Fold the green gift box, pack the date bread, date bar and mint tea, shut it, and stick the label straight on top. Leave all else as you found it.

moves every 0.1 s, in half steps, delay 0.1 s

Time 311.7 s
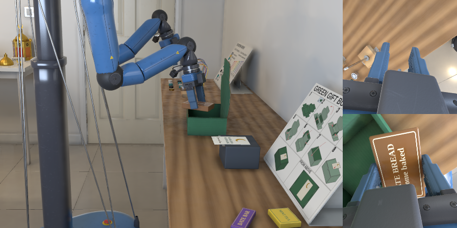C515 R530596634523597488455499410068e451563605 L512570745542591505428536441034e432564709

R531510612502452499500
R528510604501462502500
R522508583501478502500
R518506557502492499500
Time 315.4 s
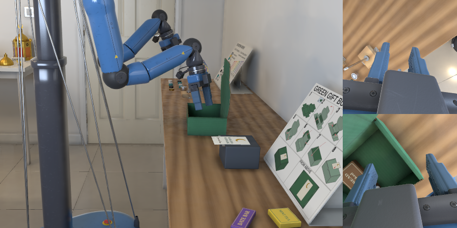C515 R536597631523596483447498415082e454562607 L512570745542591505428536441034e432564709

R492488376496552498500
R490490377496552498500
R492490379496554498500
R492492379496554498500
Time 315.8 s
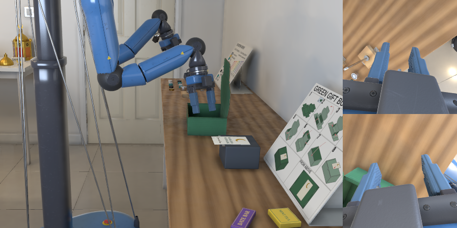C515 R533594604516595473418497443061e451563602 L512570745542591505428536441034e432564709

R493496378494556499500
R493500378494558499500
R494504379496558498500
R494508379496558498500
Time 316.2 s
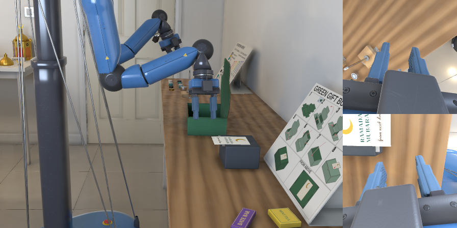C515 R531593577503594467402497483050e453563599 L512570745542591505428536441034e432564709

R494514379494560499500
R496518381494562499500
R497524382496562498500
R498530384496560498500
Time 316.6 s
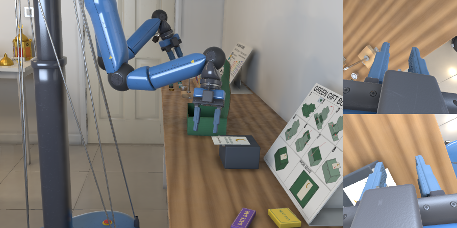C515 R530597551488593466404498529050e461561593 L512570745542591505428536441034e432564709

R500536387496548498500
R503540390496532498500
R504544395497516500500
R504544402
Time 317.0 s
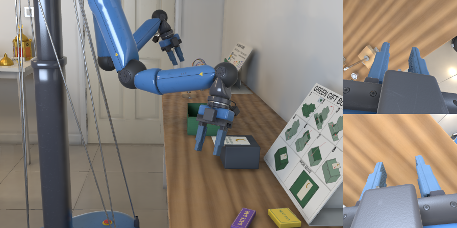C515 R530604529479593470417500556050e471557583 L512570745542591505428536441034e432564709

R504536422
R505528444
R504516469
hold
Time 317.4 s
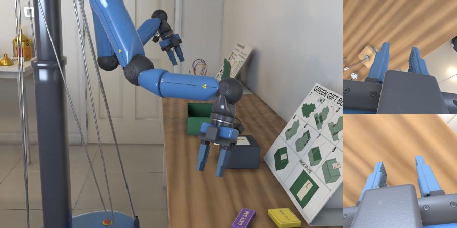C515 R530613511478593470419500558050e477552574 L512570744542591505428536441034e432564709

hold
hold
hold
B499496502
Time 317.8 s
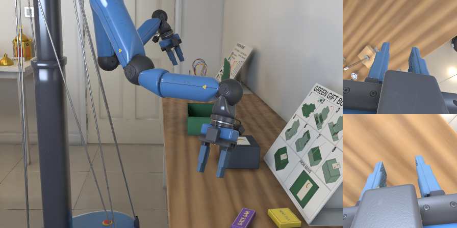C515 R531613511478593470418500558050e477552573 L512570745542591505428536441034e432564709

B497489505
B495480508
B494472511
B492466514
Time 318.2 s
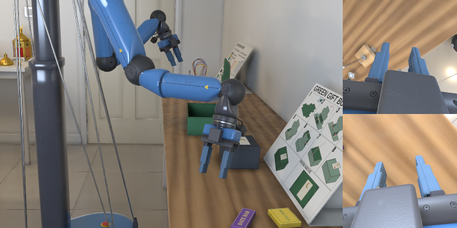C515 R533612507479593469417500556050e478552570 L510571741541591505429536440034e430564704

B491461516
B490458517
B489455518
B489454519
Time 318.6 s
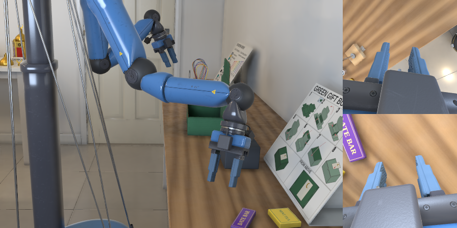C515 R538613494481593468415500552050e480552555 L503570727541591508432536437034e426564688

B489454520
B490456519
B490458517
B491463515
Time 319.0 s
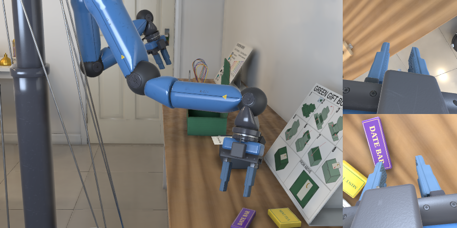C515 R544613481483593467412500547050e483552539 L496570711541591510436537433034e422564667

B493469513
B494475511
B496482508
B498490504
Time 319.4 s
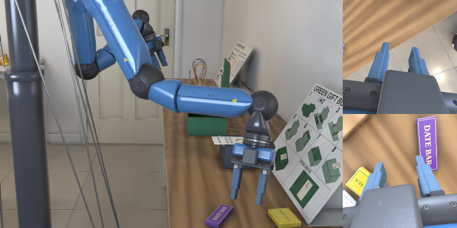C515 R549613473484593467410500544050e486552527 L492570700540591512438537430034e419564653

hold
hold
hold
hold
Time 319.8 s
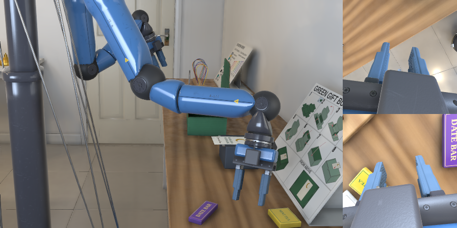C515 R550613472484593466410500543050e487552525 L492570699540591512439536430034e419564650

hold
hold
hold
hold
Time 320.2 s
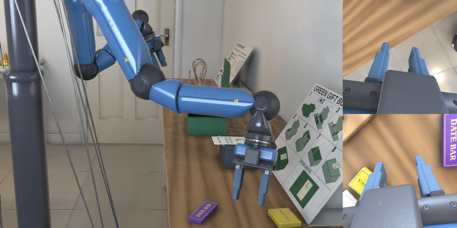C515 R550613472484593466410500543050e487552525 L492570699540591512439536430034e419564650

hold
R478494511500502500500
R456492518500506500500
R442492523500506500500
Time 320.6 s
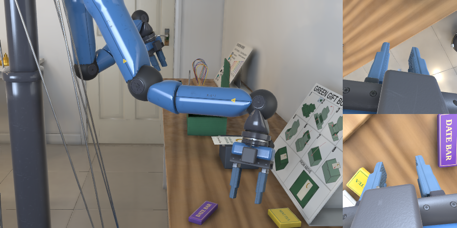C515 R548612473484593466410500544050e485553525 L492570699540591512439536430034e419564650

R438492524500506500500
R436496525498506501500
R440500523498506501500
R449506516
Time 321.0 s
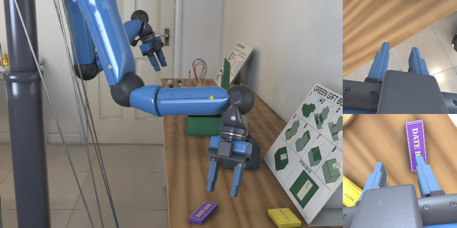C515 R533611479482593467412501548050e473559531 L492570699540591512439536430034e419564650

R462512509
R480510503
hold
hold
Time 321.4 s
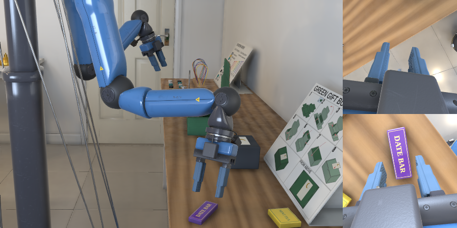C515 R526613481482593467413500549050e465561534 L492570699540591512439536430034e419564650

hold
R496518495
R493536488
R491540484503500500500
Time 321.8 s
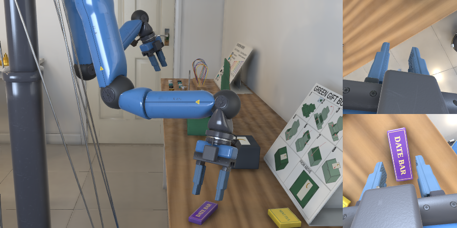C515 R526614480482593467413500549050e465561534 L492570699540591512439536430034e419564650

R492536486
R496524491500500500500
R498512497
hold
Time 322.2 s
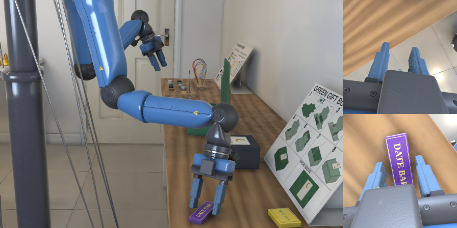C515 R525622477481593468413499549050e465561533 L492570699540591512439536430034e419564650

hold
R500500500500500500497
hold
hold
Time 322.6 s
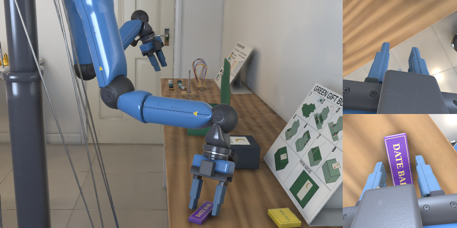C515 R524623477481593468413499549050e465561533 L492570699540591512439536430034e419564650

hold
R500498500500500500497
hold
R500500500500500500497
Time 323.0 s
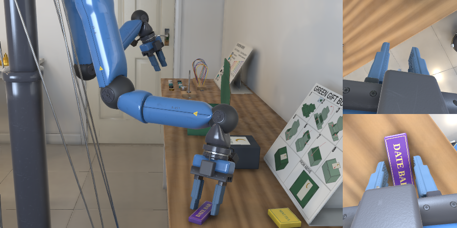C515 R525623477481593468413499549044e465561533 L492570699540591512439536430034e419564650

hold
R500500500500500500497
hold
R500500500500500500497
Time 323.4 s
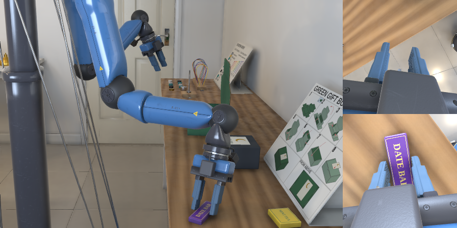C515 R525623477481593468413499549038e465561533 L492570699540591512439536430034e419564650

hold
R500498500500500500497
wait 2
R500496500
R500490500
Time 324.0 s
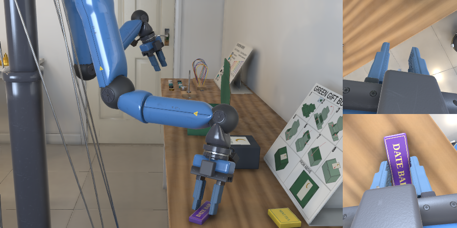C515 R525623477481593468413499549034e465561533 L492570699540591512439536430034e419564650

R500482500
R497474500
R499462498
R500454500
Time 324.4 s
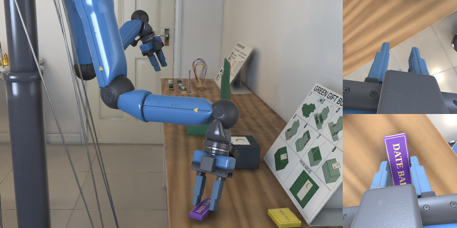C515 R525620477481593468413499549034e465561533 L492570699540591512439536430034e419564650

R500452500
R500454500
R500472500
hold
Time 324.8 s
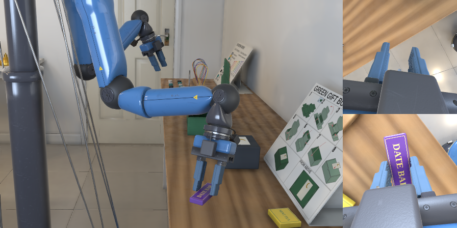C515 R525609477481593468413499549034e465561533 L492570699540591512439536430034e419564650

hold
R500494527500492500500
R503488558499482498500
R504484585499470498500
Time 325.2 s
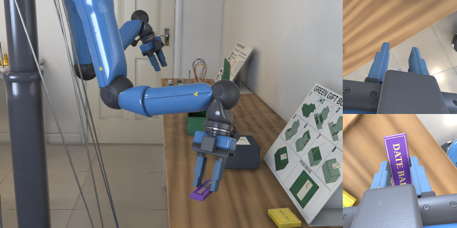C515 R525607479482593467412499547034e464561534 L492570699540591512439536430034e419564650

R504480605500462500500
R505480614501458502500
R506480615500456500500
R508482617502456499500
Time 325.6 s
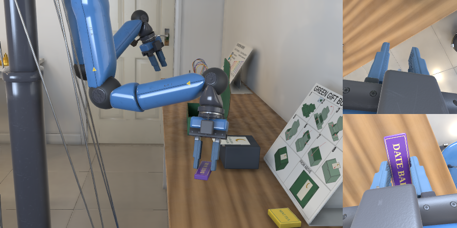C515 R526603501492593463402500521034e454563541 L492570700540591512439536430034e419564650

R508482617503458500500
R508482617501458502500
R507484620501456502500
R507486620502456499500
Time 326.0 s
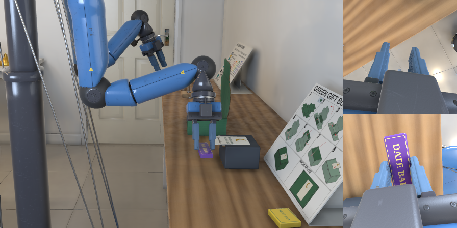C515 R528599527504593462401500488034e448564544 L492570699540591512439536430034e419564650

R506486621502456499500
R506488621503456500500
R507490622503456500500
R508492624501454502500
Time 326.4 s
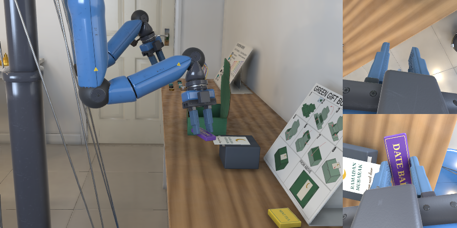C515 R529596554517593466410500456034e448564544 L492570699540591512439536430034e419564650

R508494624501454502500
R508496624502456499500
R508498624502454499500
R508500624501454502500
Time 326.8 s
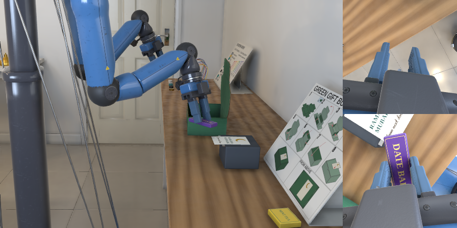C515 R530594581527592474431500428034e454563550 L492570699540591512439536430034e419564650

R509504626501454502500
R512506626503454500500
R514506625503454500500
R515508624500452500500
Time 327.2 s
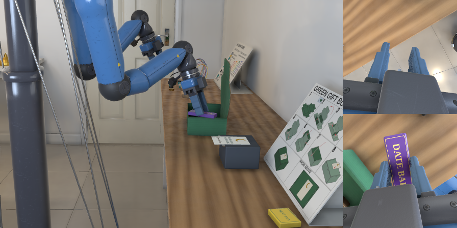C515 R532595608534593485460500408034e460561560 L492570699540591512439536430034e419564650

R520510623500454500500
R522510619503464500500
R522510609503474500500
R522508586
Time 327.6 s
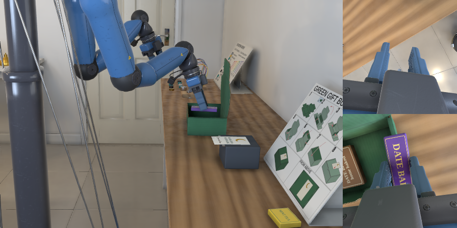C515 R536598635537593496491500400034e468556574 L492570699540591512439536430034e419564650

R518506561500496500500
R511502532
R503500510
hold
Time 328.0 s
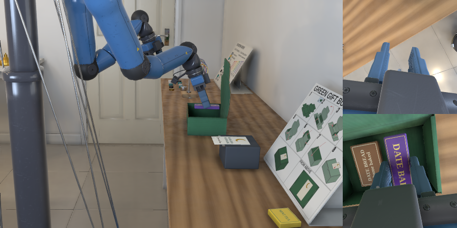C515 R540599649537593498497499400034e473549584 L492570700540591512439536430034e419564650

hold
hold
hold
R502526499
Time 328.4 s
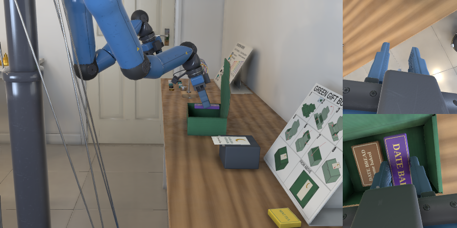C515 R540599649537593499497500400034e473549584 L492570699540591512439536430034e419564650

R502556496
R502570496
R502572499
R500562500
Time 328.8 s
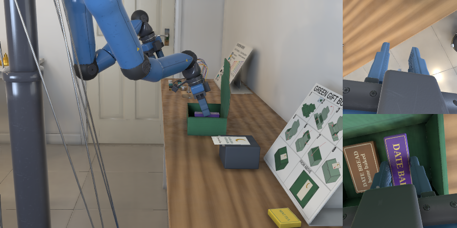C515 R540610649537593498497499400034e473549584 L492570699540591512439536430034e419564650

R499550498
R500530500
R500516500502500499513
hold
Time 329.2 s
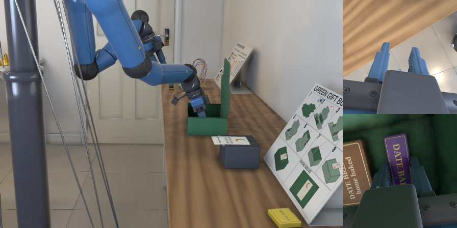C515 R540621648537593498497499400034e474548585 L492570699540591512439536430034e419564650

hold
hold
hold
hold
R497486500
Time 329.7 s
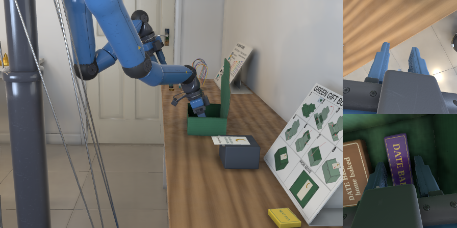C515 R540622648538593499497500400047e474548585 L492570699540591512439536430034e419564650

R496468501
R496450501
R492436499
R490426500
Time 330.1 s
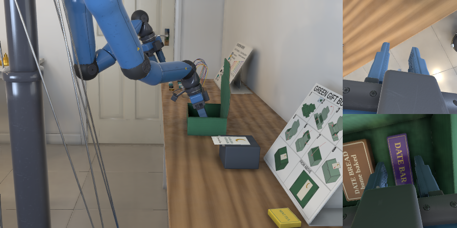C515 R540615649538593499497500400047e473550584 L492570699540591512439536430034e419564650

R494426495
R501444462500498500500
R512464426499498498500
R518472401500498497500
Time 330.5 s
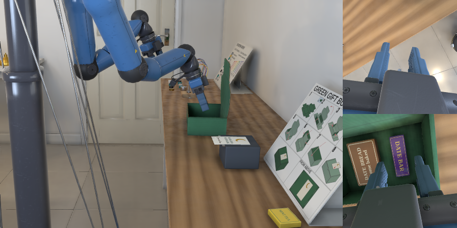C515 R538600645538593500498501400047e471552580 L492570700540591512439536430034e419564650

R519476388499496496500
R516480385499496496500
R518482387499496496500
R518486384499496496500
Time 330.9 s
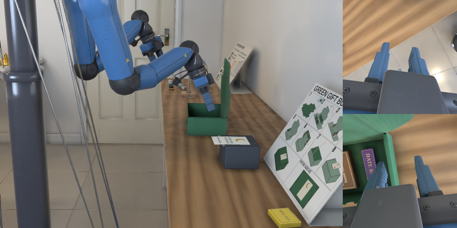C515 R542594622540592501501501400047e465559565 L492570699540591512439536430034e419564650

R516490385499496496538
R516492385499498496500
R518496384499498496500
R518500384499496496500
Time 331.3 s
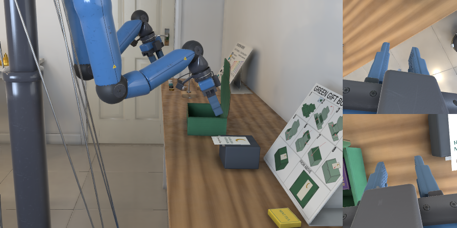C515 R546592596543590503504501400047e457563552 L492570699540591512439536430034e419564650

R516502385498496494500
R518504387498496494500
R518506387499498496500
R519510386499498496500
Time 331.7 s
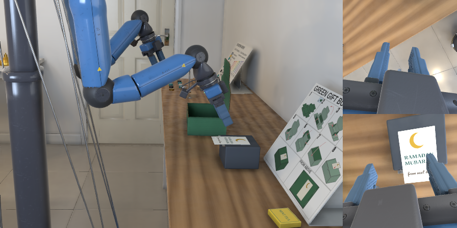C515 R549592571546589504507501400085e450564545 L492570699540591512439536430034e419564650

R519514386499496496500
R519516386499496496500
R519516386499498496500
R520518387499498496500
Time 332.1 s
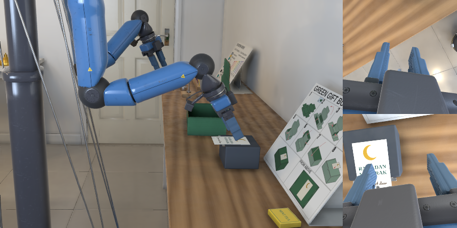C515 R553595545549587506510501401085e447564543 L492570699540591512439536430034e419564650

R522522389499498496500
R520524390499496496500
R522524389499496496500
R522526389499498496500
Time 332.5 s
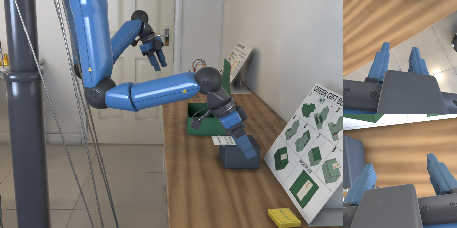C515 R558600520552585508513501401085e453563541 L492570699540591512439536430034e419564650

R522528389499498496500
R520530390500496497500
R521528392500496497500
R520528397499498496500
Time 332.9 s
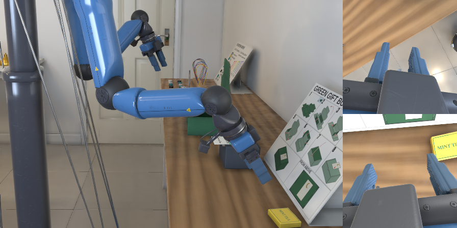C515 R562605498554584509516501401085e463561532 L492570699540591512439536430034e419564650

R516528405498498497500
R512524423499498498500
R510516447
R505506474499500498500
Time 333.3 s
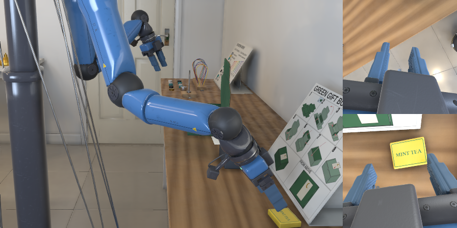C515 R566612474556582511519501402085e473556520 L492570699540591512439536430034e419564650

R500500493
R498500501
hold
R501502502
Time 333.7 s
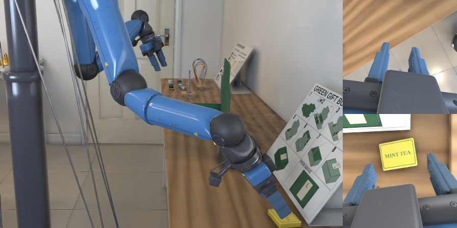C515 R567613471556582511519500402085e475555517 L492570699540591512439536430034e419564650

R511516504
R522530509
R524534509
R522530506
